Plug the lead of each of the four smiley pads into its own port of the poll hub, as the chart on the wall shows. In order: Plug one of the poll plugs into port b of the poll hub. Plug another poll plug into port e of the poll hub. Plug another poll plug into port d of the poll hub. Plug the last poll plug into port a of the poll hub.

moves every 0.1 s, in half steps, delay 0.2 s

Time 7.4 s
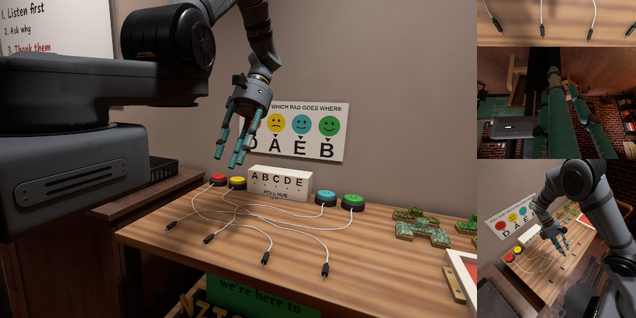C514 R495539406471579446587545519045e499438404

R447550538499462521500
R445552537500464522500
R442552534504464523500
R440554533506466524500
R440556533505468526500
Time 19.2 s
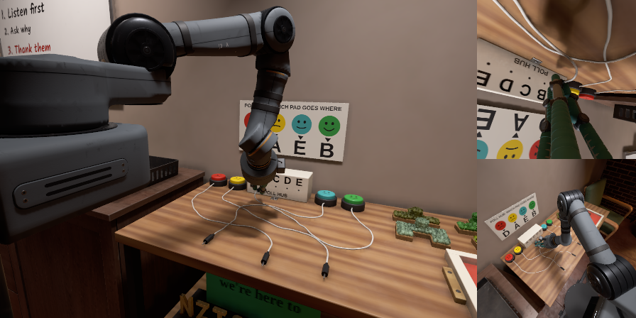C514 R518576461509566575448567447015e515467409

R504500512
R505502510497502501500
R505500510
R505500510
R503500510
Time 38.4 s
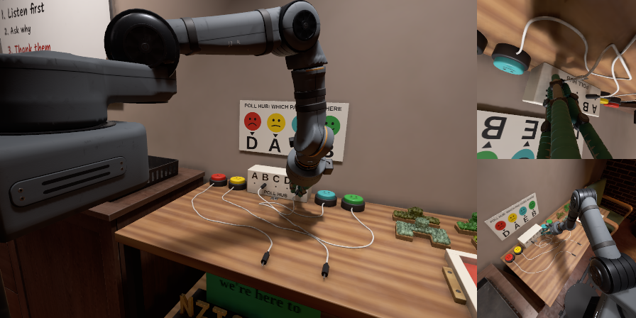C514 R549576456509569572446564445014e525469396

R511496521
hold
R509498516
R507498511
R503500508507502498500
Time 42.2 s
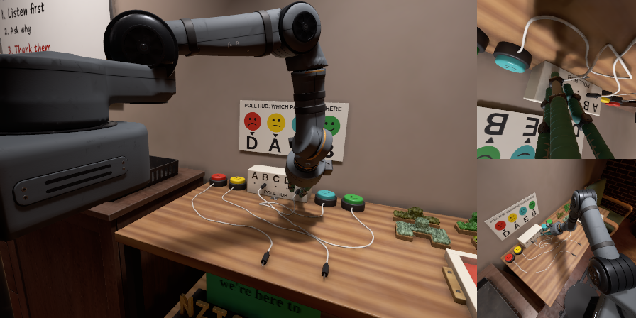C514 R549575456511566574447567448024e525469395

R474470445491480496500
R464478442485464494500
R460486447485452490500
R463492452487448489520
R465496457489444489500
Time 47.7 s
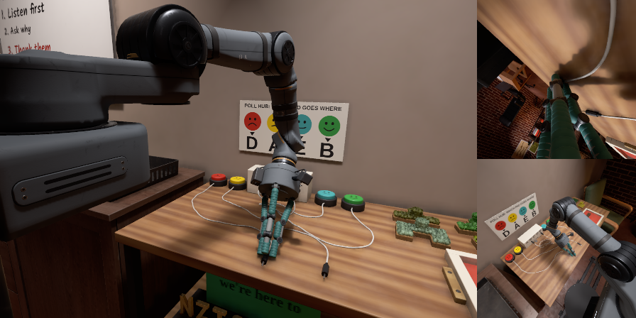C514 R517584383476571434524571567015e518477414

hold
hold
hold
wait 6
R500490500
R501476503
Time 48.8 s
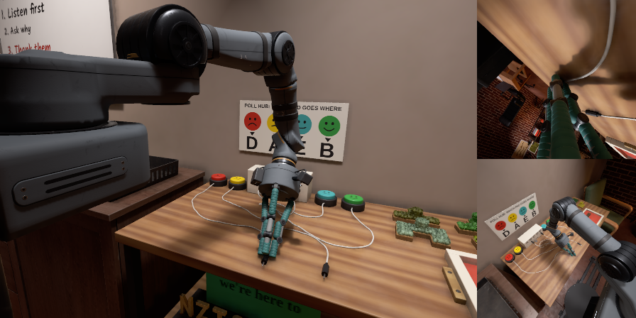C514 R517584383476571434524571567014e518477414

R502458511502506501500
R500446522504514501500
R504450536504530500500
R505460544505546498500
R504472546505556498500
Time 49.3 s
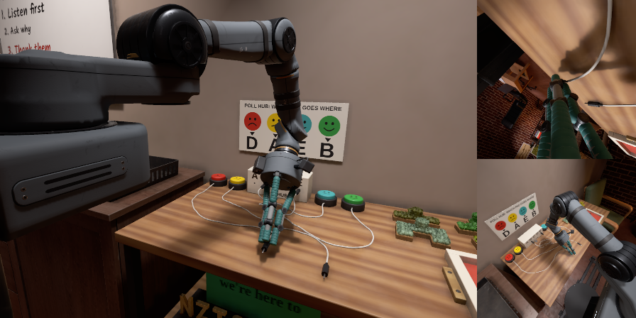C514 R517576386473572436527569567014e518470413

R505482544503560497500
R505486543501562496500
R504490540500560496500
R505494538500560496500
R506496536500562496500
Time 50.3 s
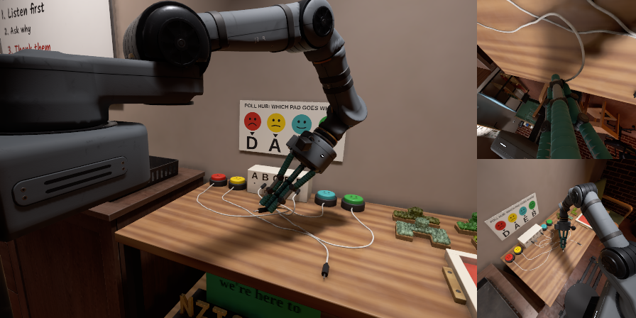C514 R520567408437577490577564505014e532466395

R510498536493562502500
R511500534495560502500
R509500533495560502500
R511500534496560505500
R513500535496560505500
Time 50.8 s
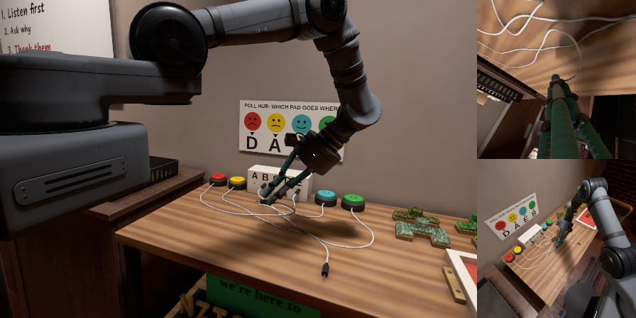C514 R522567418440577522566563458014e534461387

R513502535496560505500
R512502537497560507500
R514502537499560508500
R516502538499562508500
R517504539501560509500
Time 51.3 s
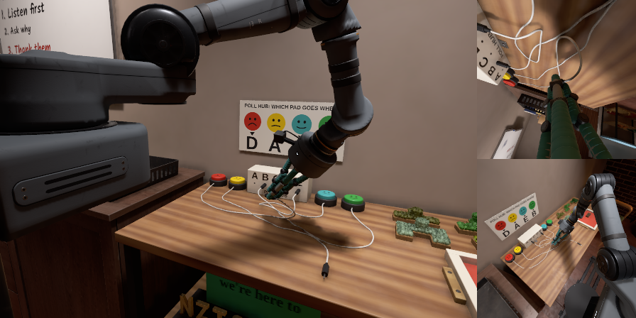C514 R525567426455576547533563429014e533457383

R519506541503558508500
R520506544503558508500
R521508546505558508500
R521512551507556509500
R524516554510552508500
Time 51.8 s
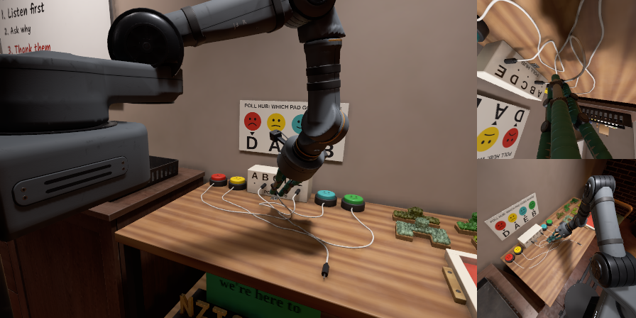C514 R530568438484573567479564426014e527457385

R524520554509540505500
R523522552507526503500
R517520539504514500500
R510516523503506499500
R504508512
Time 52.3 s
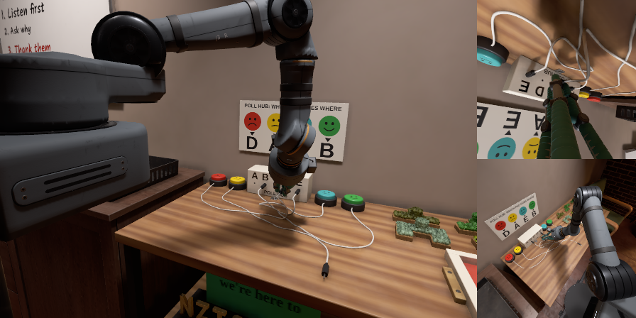C514 R536574451507568573448565445014e520465394

hold
hold
hold
hold
hold
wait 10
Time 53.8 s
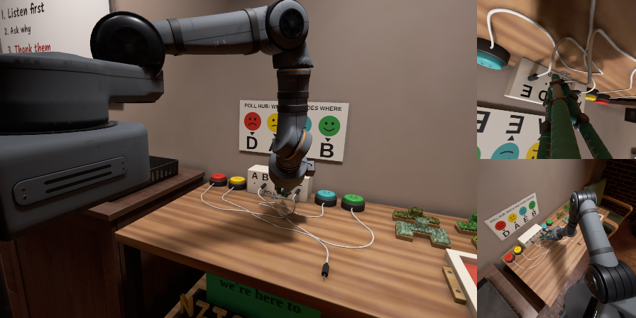C514 R537576454510567574446566447014e519468397

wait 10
R503500503
R503500508500502500500
R505500508
R503500508
R503500508
R505500508
R505500508
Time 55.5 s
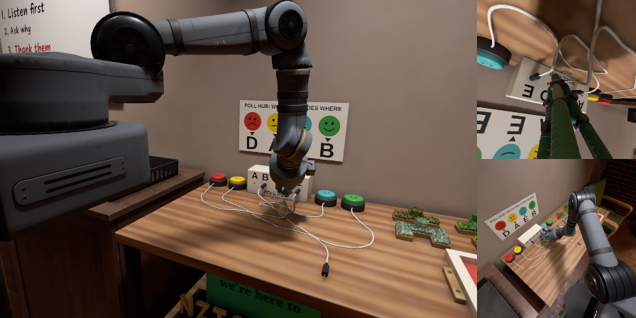C514 R538576456510567574446566448014e519468398

R503500510
R503500510497500501500
R505500510
R507498511
R507498511
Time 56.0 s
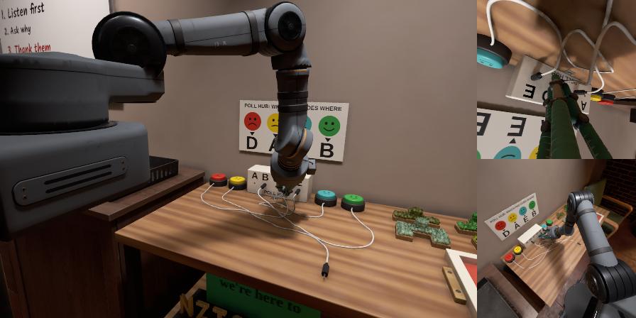C514 R539576458510567573446566447014e519468399

R507498515
R509500516
R509498516
R510498519500500500500
R511498521
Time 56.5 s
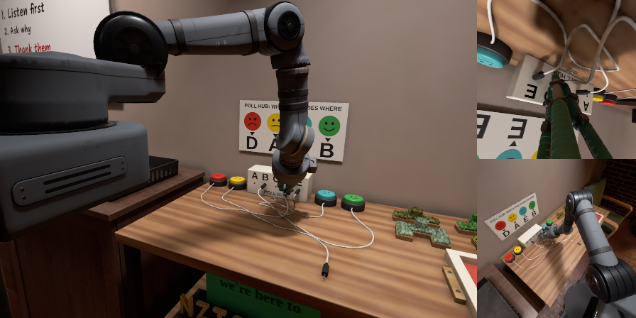C514 R540576460510569572445564446014e518468401

R512498524
R511498521
R511496521
R510496519
R508498514
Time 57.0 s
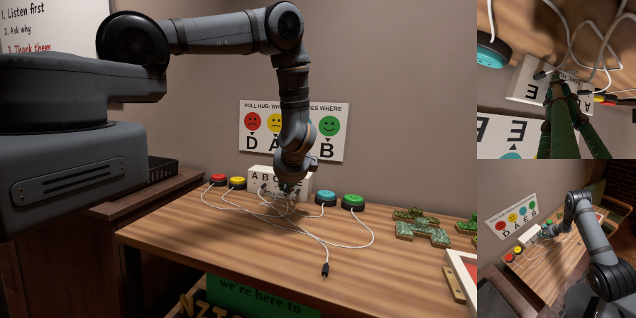C514 R541576461508570571445562444014e518468402

R505498510508502497500
R502498505
R501500503
R499500497503502499500
R497500497
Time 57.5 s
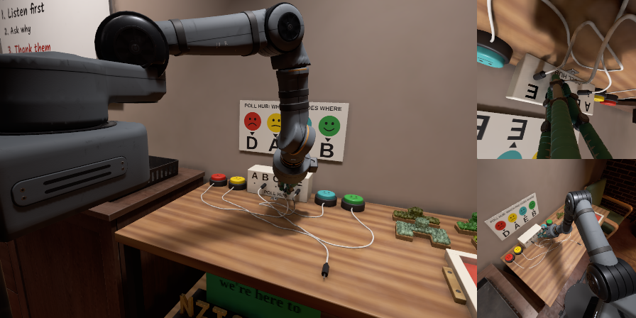C514 R541576461509569572446564446014e518468401

R498500495
R498500495500500500500
hold
hold
hold
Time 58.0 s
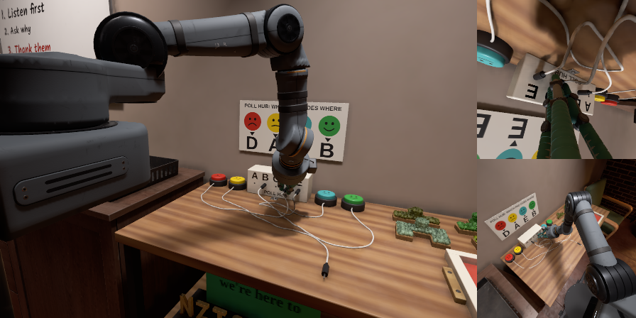C514 R541576461510567573446566447014e518469401

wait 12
R500500500500500500500
hold
hold
hold
hold
R500500500500500500510
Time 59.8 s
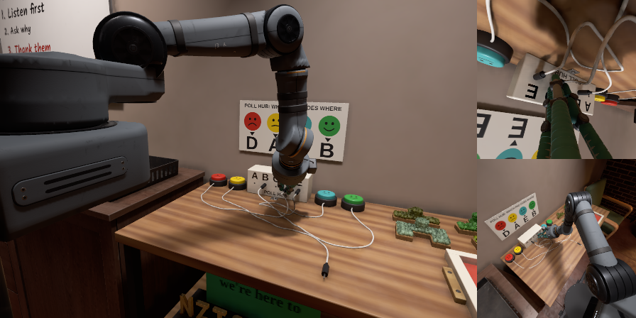C514 R541576461511567573446566448014e518469401

hold
hold
hold
R500498500
hold
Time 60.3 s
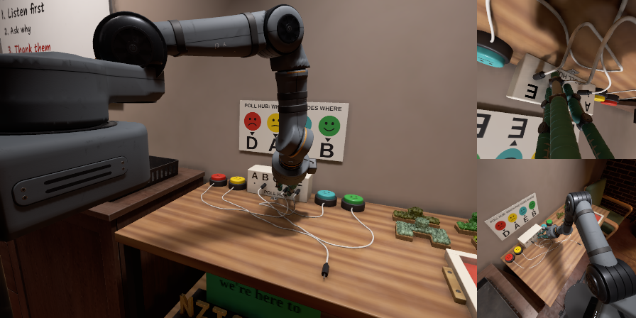C514 R540576461511567573446566448024e518469401

R500496496
R497490486
R494480472498498499500
R492468459496496500500
R491466445493488497500
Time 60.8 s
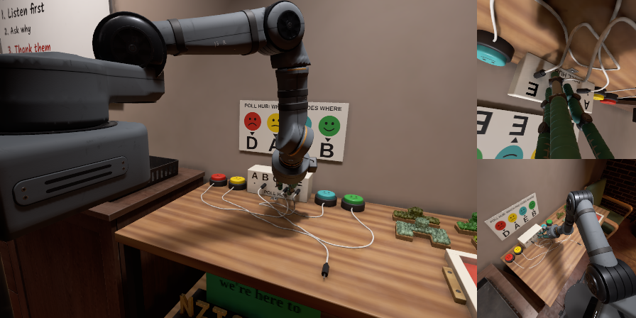C514 R540574459511567573446566447024e518468400

R487472433487472495500
R486480430484460492500
R487488437485452490500
R486496446486448491520
R489498449489444489500
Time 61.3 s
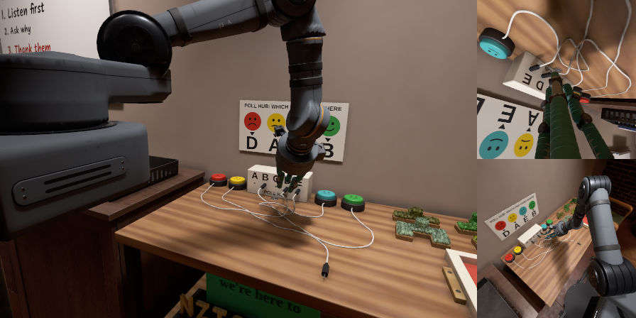C514 R537567443499574567464562431024e521455390

R492498452491444490500
R494498453493444489500
R494500455495442490500
R494502459497442490500
R498502461499442491500
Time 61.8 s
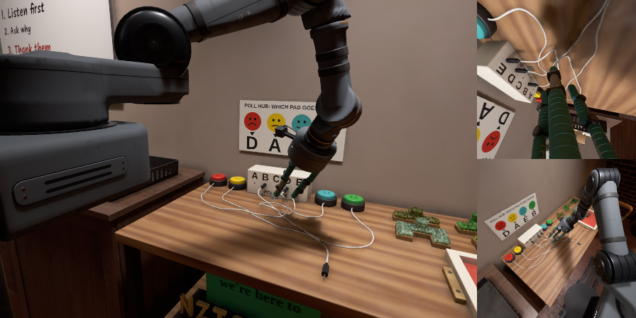C514 R535566431478580555505558418044e528452384

R500500461502442490500
R500500461504442491500
R498502465503444493500
R501504464504442495500
R503504465504442495500
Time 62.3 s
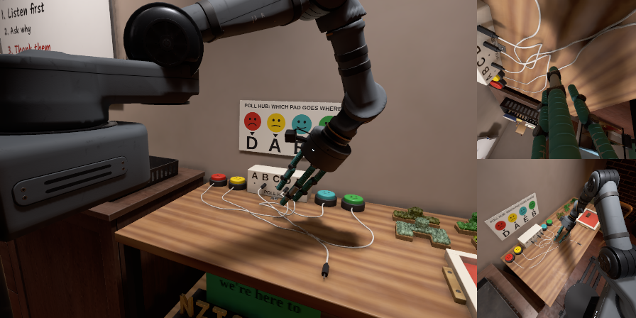C514 R534566419458583536556555438044e533454382

R505502465505442498500
R502502467505442498500
R505504465504444500500
R506504466504442501500
R509504465504442501500
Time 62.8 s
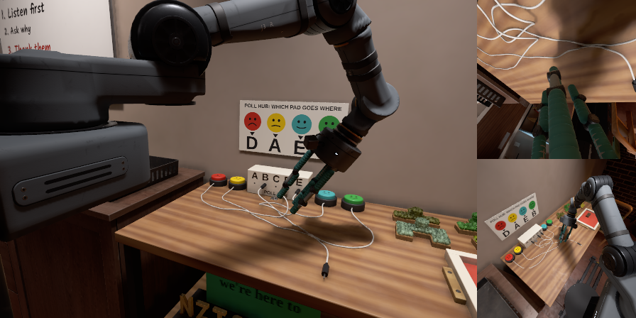C514 R535566410447584514581555480044e536460384

R509506465503442503500
R509506465503442503500
R511506466502444505500
R513506464500444506500
R516508463498444506500
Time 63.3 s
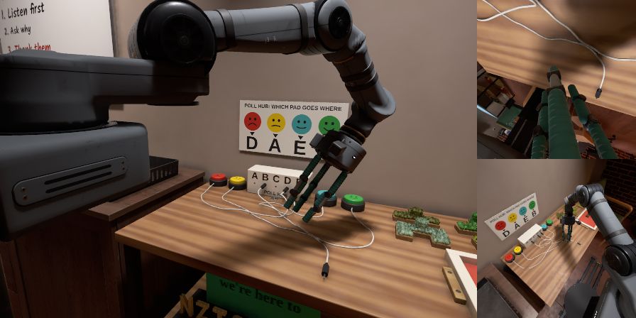C514 R537567400445582486578557528044e537469388

R516510463496444505500
R519510462493444506500
R523512457490444505500
R526516454488446504500
R528520455487454501500
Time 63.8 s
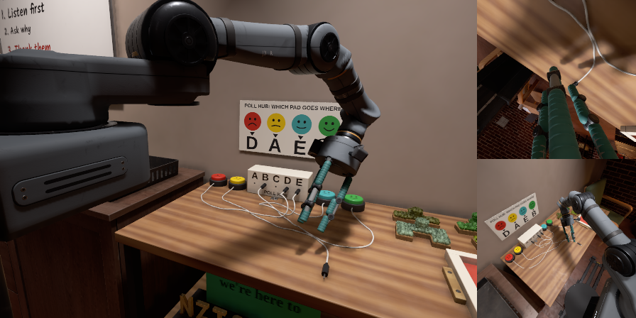C514 R542570389455578456550562560044e535478394

R524524460485466499500
R518524468488480498500
R512522481494490500500
R504516489
hold
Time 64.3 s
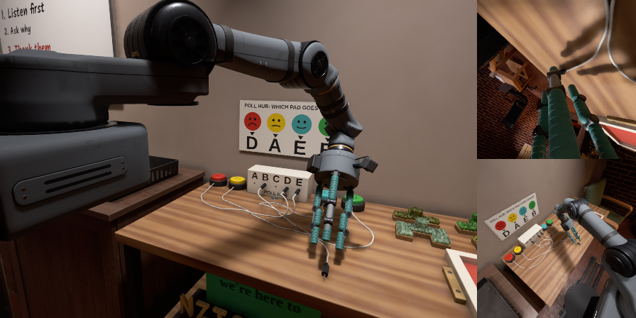C514 R548575379472571436528570566044e532485399

R500502500
hold
hold
R499504497499500497495
R500508496499502497483
R498514493
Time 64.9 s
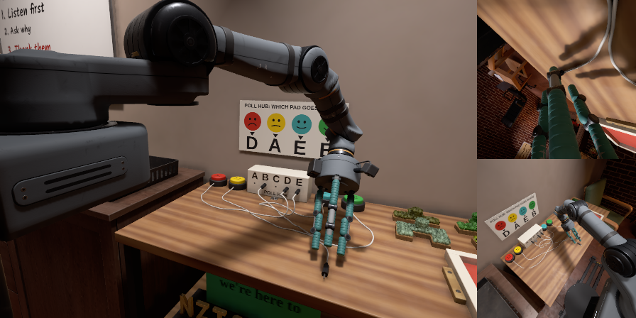C514 R549577378472571436527570566045e532487398

R498518489500502500500
R495520485
R493520485
R494516487
R497510490500500500491
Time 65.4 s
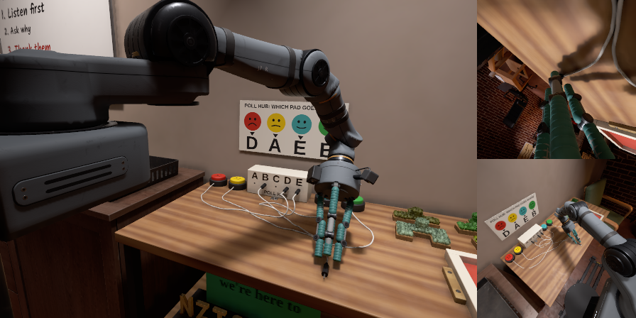C514 R548580376472571435529570565027e533489397

R500508496
R500508500
hold
R502504501500500500481
hold
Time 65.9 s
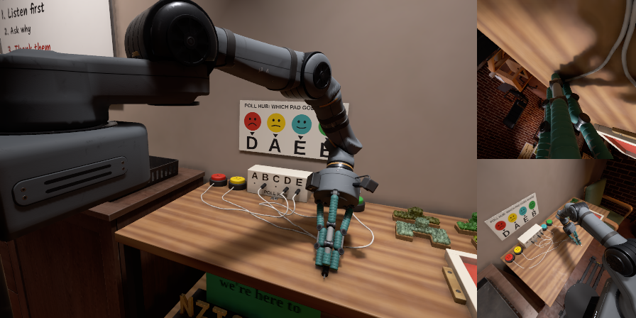C514 R547584373472571435529571565018e533490397

R502502501
hold
hold
hold
hold
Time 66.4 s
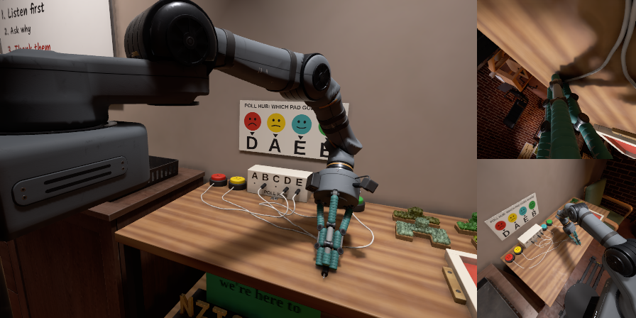C514 R547584374471571435529571565015e533491397

hold
hold
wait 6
R500490500
R497478501
R489462513502504501500
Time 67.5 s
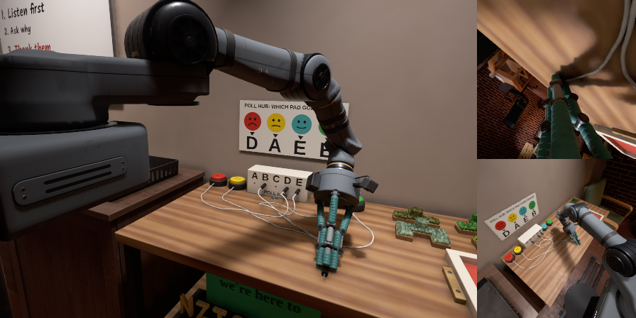C514 R547584374472571435529571565014e533491396

R479450526504510501500
R468450546506524502500
R459458557508538501500
R459472557508548501500
R461480553506552500500
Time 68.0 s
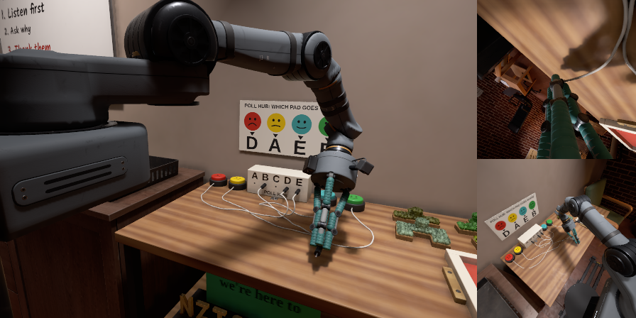C514 R543574379466573440535569564014e533480398

R466486551504554500500
R468490550503554497500
R472492547501556496500
R472492547501556496500
R474494546499558497500
